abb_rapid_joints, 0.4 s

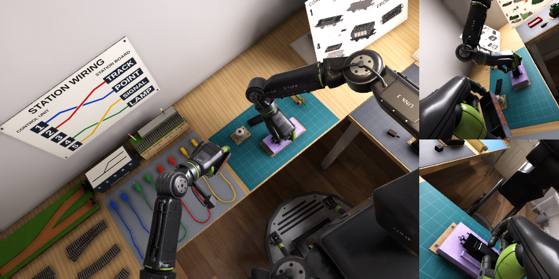R joints 83 4 -113 60 -55 95 42, 412 -39 805, -6 0 -100, -99 -15 5, 8, tips 18 30 107, 18 61 108, 6 45 62, -10 42 56, -22 42 51. L joints 51 71 -53 115 107 -53 -37, 414 208 941, 7 -19 -98, -36 91 -20, 58, tips 15 4 124, 15 -93 127, 7 -45 63, -10 -43 56, -22 -42 51. Torso joints 398. Base. Camera 151 237 1825, 36 -4 -93, -51 -84 -16
T_ROB_R: MoveAbsJ [83.4,3.8,-113.4,59.9,-54.9,94.7,41.9], vmax, fine, tool0;
T_ROB_R: g_MoveTo 8.2;
T_ROB_R: Set_thumb [17.9,29.7,106.6];
T_ROB_R: Set_index [18.3,60.6,108.3];
T_ROB_R: Set_middle [6.3,45.3,62.5];
T_ROB_R: Set_ring [-10.3,42.5,55.8];
T_ROB_R: Set_little [-22.1,41.9,50.7];
T_ROB_L: MoveAbsJ [51.2,71.5,-53.0,115.4,106.5,-53.2,-37.0], vmax, fine, tool0;
T_ROB_L: g_MoveTo 57.7;
T_ROB_L: Set_thumb [15.0,3.8,124.5];
T_ROB_L: Set_index [15.0,-93.1,126.5];
T_ROB_L: Set_middle [6.6,-44.7,62.8];
T_ROB_L: Set_ring [-10.2,-42.6,55.9];
T_ROB_L: Set_little [-22.1,-41.7,50.6];
Set_torso [398.2];
Set_base [0.0,0.0,0.0];

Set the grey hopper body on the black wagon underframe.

T_ROB_R: MoveAbsJ [83.6,3.9,-113.3,60.2,-54.8,94.8,42.1], vmax, fine, tool0;
T_ROB_R: g_MoveTo 9.2;
T_ROB_R: Set_thumb [17.4,30.5,106.5];
T_ROB_R: Set_index [18.3,63.5,108.3];
T_ROB_R: Set_middle [6.3,43.8,72.4];
T_ROB_R: Set_ring [-10.2,41.3,61.5];
T_ROB_R: Set_little [-20.9,38.4,56.9];
T_ROB_L: g_MoveTo 42.9;
T_ROB_L: Set_thumb [15.5,-6.4,126.0];
T_ROB_L: Set_index [15.5,-83.9,128.1];
T_ROB_L: Set_ring [-10.6,-42.1,56.4];
T_ROB_L: Set_little [-21.6,-41.7,50.9];
Set_base [0.1,0.0,0.0];
